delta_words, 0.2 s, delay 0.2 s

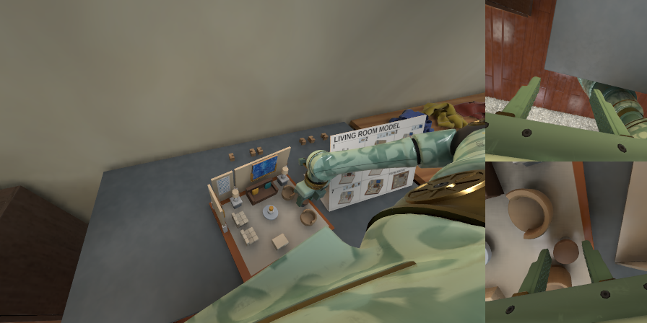R 238 595 327, 2 100 0, 88 -2 48, 44. L -433 331 11, 0 100 0, 95 1 31, 70. Base. Head -30 49. Camera 651, 0 75 66, 100 0 0

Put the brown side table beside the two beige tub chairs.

R left 24 up 61 away 5 ccw 4 open 6 L right 0 B500500500
